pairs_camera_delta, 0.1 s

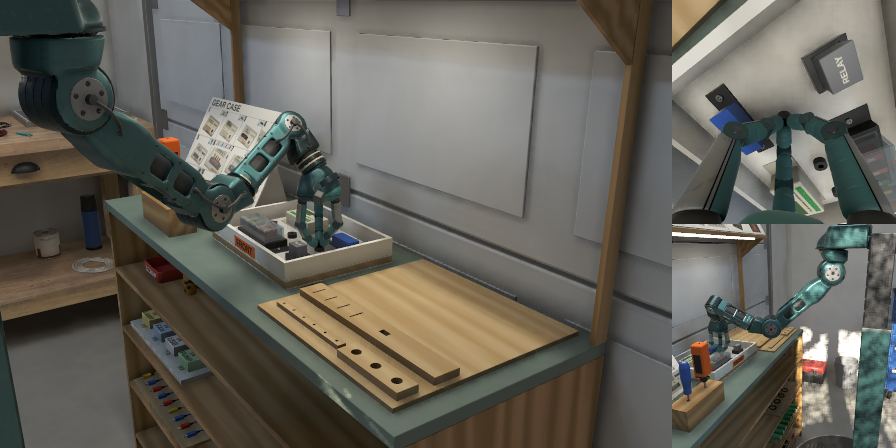R -36 33 1462, 1 95 32, -89 -14 44, 4, tips 0 -10 152, 12 7 153, -6 4 151. Base. Camera 1389, -1 -95 -32

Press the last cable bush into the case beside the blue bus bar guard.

position x=-2 y=-24 z=-9 rotation rx=+0.3 ry=-1.7 rz=-1.2 grip=+15 thumb thumb_x=+0 thumb_y=-10 thumb_z=+0 index index_x=+6 index_y=+3 index_z=+0 middle middle_x=-11 middle_y=+7 middle_z=+2 | base forward=+0 left=+0 turn_left=+0.0
